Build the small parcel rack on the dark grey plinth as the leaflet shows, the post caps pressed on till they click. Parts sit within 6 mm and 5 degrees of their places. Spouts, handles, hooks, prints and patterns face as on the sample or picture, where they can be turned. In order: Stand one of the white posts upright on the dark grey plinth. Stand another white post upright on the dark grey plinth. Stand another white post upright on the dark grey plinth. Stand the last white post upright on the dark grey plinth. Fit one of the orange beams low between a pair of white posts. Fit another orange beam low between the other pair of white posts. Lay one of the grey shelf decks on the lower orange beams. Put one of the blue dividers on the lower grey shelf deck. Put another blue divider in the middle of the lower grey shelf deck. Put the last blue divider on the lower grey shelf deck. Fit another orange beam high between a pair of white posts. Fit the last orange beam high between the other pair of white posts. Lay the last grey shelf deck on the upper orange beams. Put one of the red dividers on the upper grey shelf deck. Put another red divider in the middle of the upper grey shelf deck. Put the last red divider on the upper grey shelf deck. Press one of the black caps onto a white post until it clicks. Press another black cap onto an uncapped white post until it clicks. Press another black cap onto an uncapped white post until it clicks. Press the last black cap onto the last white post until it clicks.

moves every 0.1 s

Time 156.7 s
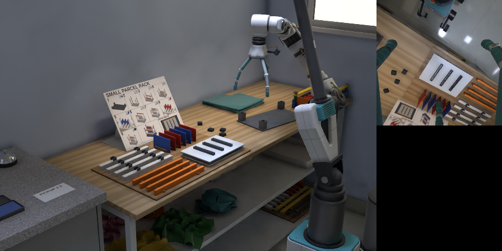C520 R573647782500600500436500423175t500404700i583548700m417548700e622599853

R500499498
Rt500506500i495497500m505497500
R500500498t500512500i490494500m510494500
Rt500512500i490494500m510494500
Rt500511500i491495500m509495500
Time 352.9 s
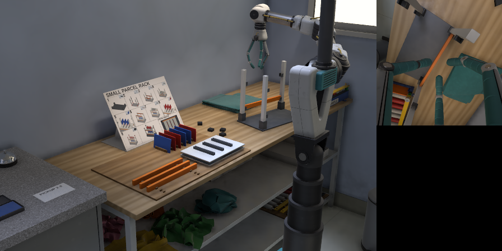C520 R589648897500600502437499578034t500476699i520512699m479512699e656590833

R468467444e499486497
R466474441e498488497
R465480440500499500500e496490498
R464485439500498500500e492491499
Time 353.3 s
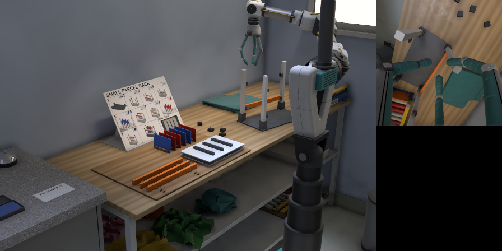C520 R578640878500600502436499577034t500476699i520512699m479512699e657585832

R464490438e491492499
R463494438499498500500e488492499
R463499438e485492499
R463502438e482493499
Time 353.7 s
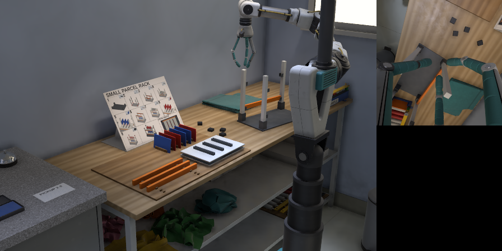C520 R565639858500600502435499576034t500476699i520512699m479512699e653582831

R463505438499499500500e480493499
R464507438499498500500e477494499
R464509438e475493498
R464511438499498501500e473495498
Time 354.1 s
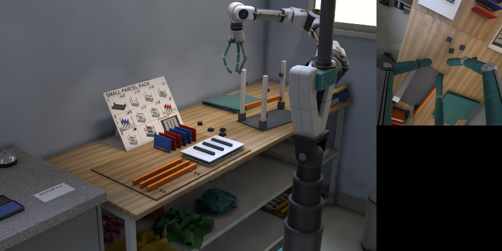C520 R553642837501600501433500575034t500476699i520512699m479512699e644579831

R464513439e470494497
R465514440e467495496
R465516440499498500500e464494494
R465518440
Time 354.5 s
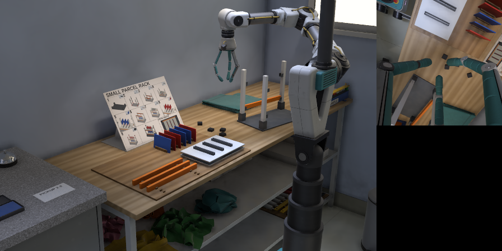C520 R541647817501600501432500573034t500476699i520512699m479512699e633576829

R465519440
R465520441500499501500
R465521441500498501500
R466523441e454503486
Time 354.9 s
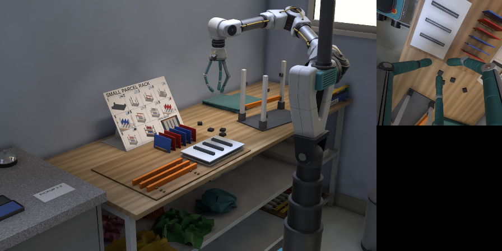C520 R528654798500600501431500572034t500476699i520512699m479512699e617575825

R466524441e454502483
R466525442500499501500e452504480
R466525443500498501500e452506478
R467527443
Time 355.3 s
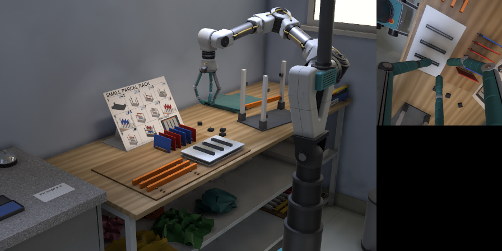C520 R517663779500600501430499571034t500476699i520512699m479512699e600576818

R467528443499498500500
R467529443
R467529444e453515468
R467530444500499501500
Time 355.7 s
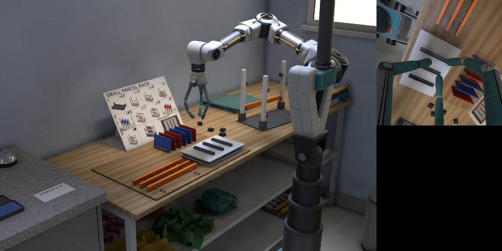C520 R507672762501600500429500570034t500476699i520512699m479512699e583581808

R468531445500498501500
R468533445
R468535446
R469536447500499501500e462527457
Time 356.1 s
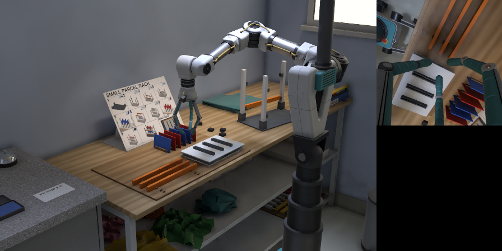C520 R494684742501600500428500569034t500476699i520512699m479512699e568588795

R470537448e465528455
R470538449500498501500e468530453
R471540450
R472543452
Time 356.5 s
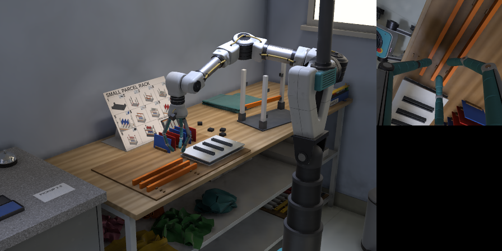C520 R484698725501600500426500568034t500476699i520512699m479512699e556598779

R476546457500499501500
R480546465
R487539477e491539473
R494529488e496533487
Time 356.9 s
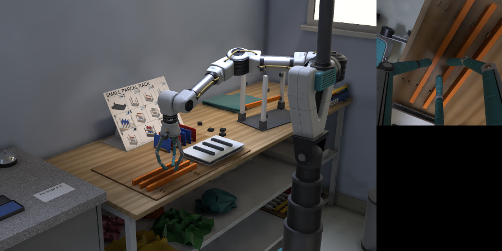C520 R478713714501600501426500567034t500476699i520512699m479512699e550611764

R499516496e499521497
R501507499e500509500
hold
hold
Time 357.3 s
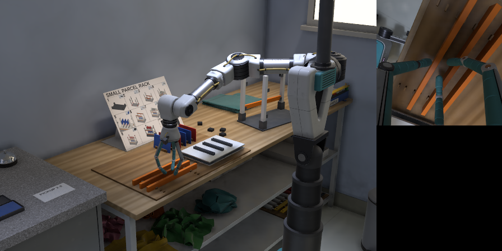C520 R477716714500600500426500567034t500476699i520512699m479512699e550616764

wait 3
R501499500
R501499501
R501500501
hold
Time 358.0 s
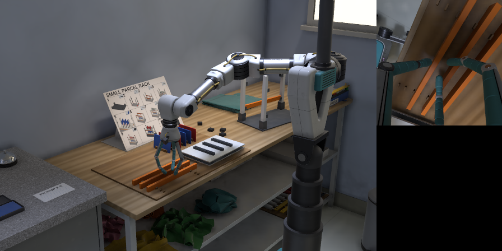C520 R477716714500600500426500567034t500476699i520512699m479512699e550616764

hold
R501499500
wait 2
R502499499
R504499499500499500500
R505500499
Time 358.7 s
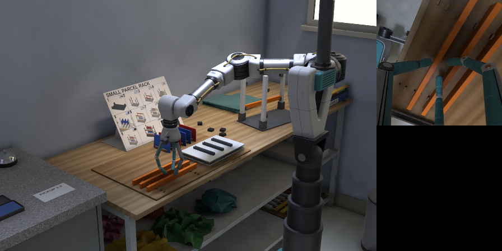C520 R478716714500600500426500567034t500476699i520512699m479512699e550616764

R504502499
R503505499
R502506499
R502507499
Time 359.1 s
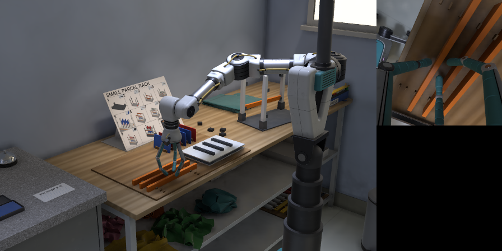C520 R479718714500600500425500567034t500476699i520512699m479512699e550617765

R501506499
R501506499
R501505500
R501503500
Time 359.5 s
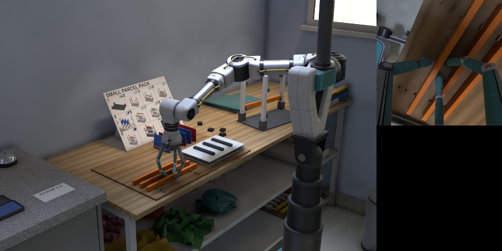C520 R479720714500600500425500567034t500476699i520512699m479512699e550619764

hold
hold
hold
Rt500505500i496497500m504498500
Rt500510500i491495500m509495500
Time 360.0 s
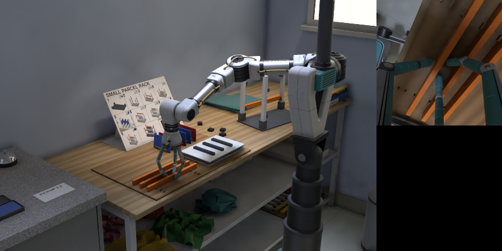C520 R479720714500600500425500567028t500480699i518510699m482511699e550619764

Rt500506500i495497500m506497500
Rt500506498i492495497m508495497
Rt500514494i482489492m518490492
Rt500524490i471483486m528483486
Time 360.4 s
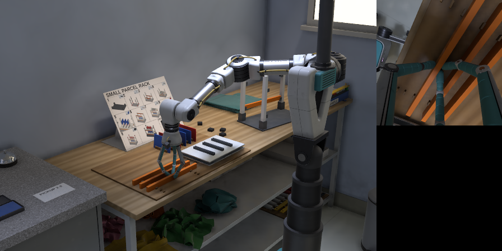C520 R479721714500600500425500567007t500486698i505506696m495506696e550619764

Rt500526489i475483487m524483487
Rt500527489i480482489m520483489
Rm519482489
Rt500526490i481481489
Rt500525490m519481489
Ri482480489m518480490
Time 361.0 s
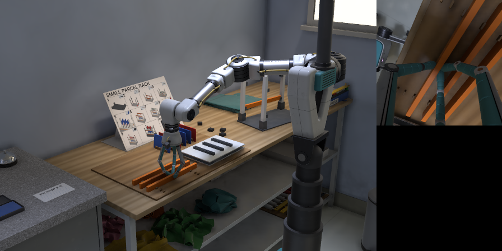C520 R479721714500600500425500567005t500487698i504506696m496506696e550619764

hold
R501493500
R501485500i483479489m517480489
R505471504
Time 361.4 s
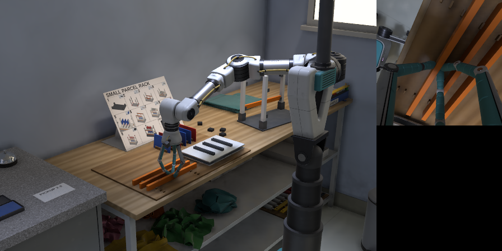C520 R479719714500600500425500567005t500486698i504505696m496505696e550618765

R510458510e506472521
R518451521499501500500i484479489m516479489e512466536
R526451532e517462544
R533454540500502500500t500527489i485479489m515479490
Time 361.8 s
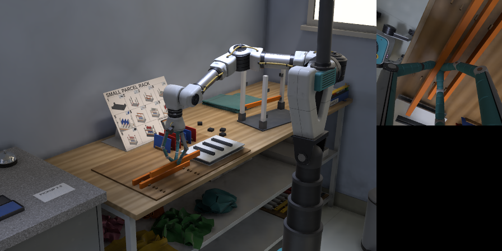C520 R483705720500600500426500567005t500486698i504505696m496505696e554607775

R537457545500502500500
R539460546500503499500
R539462547i486479490m513479490
R538464547500503499500e539475547
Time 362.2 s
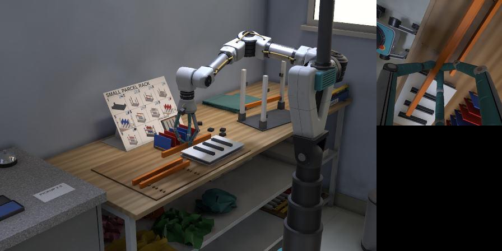C520 R496691735499600500428500569005t500486698i504504696m496504696e565597793

R539465548e542473544
R540467548500502499500i487478491m512479491
R540468548500502499500
R539469548500503499500
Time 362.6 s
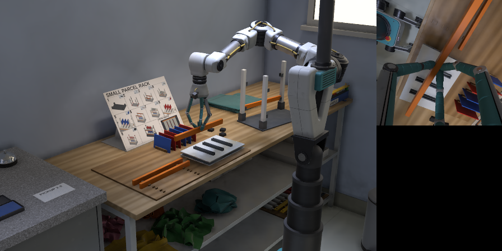C520 R509680752499600500429500571005t500485698i504504697m495504696e580588809

R539469548500503499500i489478490m511479491
R539469549e553486532
R540471549500502499500e556485529
R540471549500503499500t500529488i490478491m510479491
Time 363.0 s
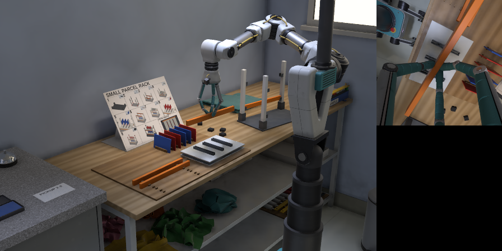C520 R522670769500600499431500573005t500485698i504504697m495504696e598583820

R541472549
R541473549501503500500
R541473550501503500500
R541474550e559499515
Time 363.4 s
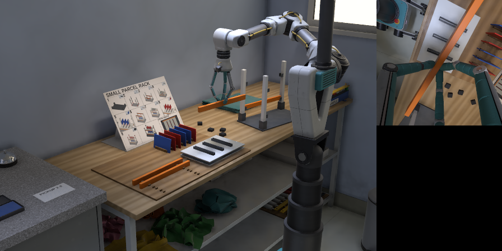C520 R536661787499600499434500575005t500485698i504504697m495503696e618581828

R540474550500502499500e558500512
R541475550500502499500i491478491m509479492e557502509
R541475550500503499500e555506507
R541476550500503499500e553506504
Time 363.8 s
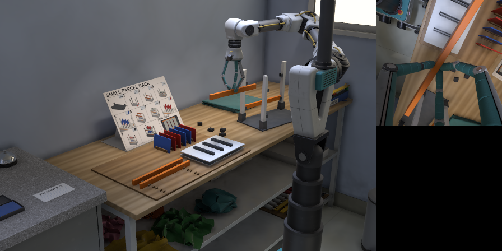C520 R550653804499600499436501577005t500485698i504503697m495503696e638581831

R541476551501503500500
R541477551501503500500
R542478551
R542479551500503499500
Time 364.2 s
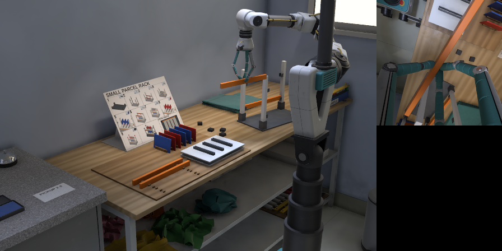C520 R564646822499600499439500579005t500485698i504503697m495503696e655585832

R542480551e539510496
R542481551500503499500
R543481551501503499500
R543482552501503499500
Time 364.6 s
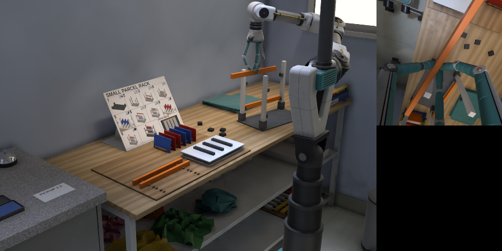C520 R578640840499600498441501581005t500485698i504503697m495503696e667588831

R543484552
R543486553501503500500
R543487553e518508496
R543490553501503500500e516507496
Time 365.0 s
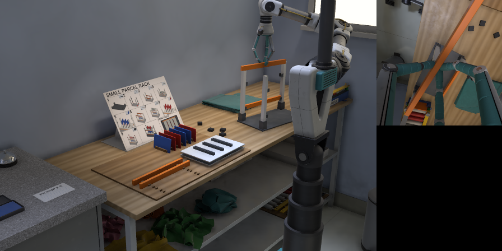C520 R593635859499600499444501583005t500485698i504503697m495503696e675592829

R543492553501503499500e511505497
R543496553500503499500e508506498
R543501553500503499500e505506499
R542511550e504507500
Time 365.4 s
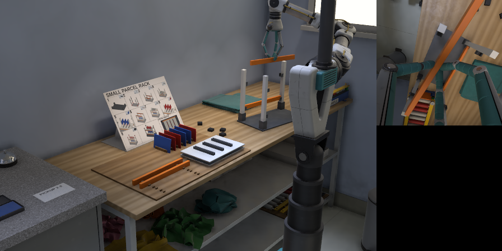C520 R607634877499600498446501584005t500485698i504503697m495503696e678593828

R540521547501502500500
R531534536501502500500
R521546524
R511557512
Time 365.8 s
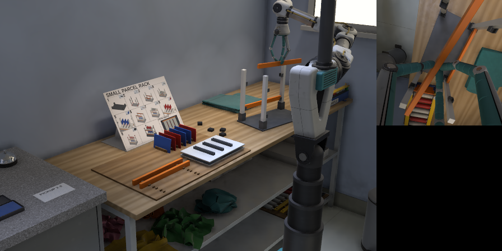C520 R618642891499600498448501585005t500485698i504503697m495503696e680598828

R505563504
R501566499
R500568498501500500500t500530487i492478492e508516498
R500569497e505513499
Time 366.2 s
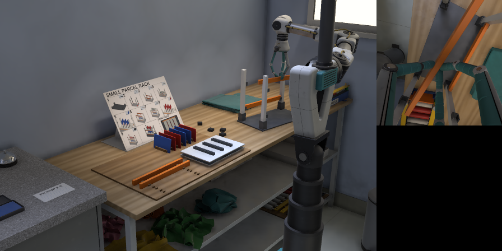C520 R619667893500600498448501586005t500485698i504503697m495503696e684604828

R500568498
R500565497
R500561498
R500548498
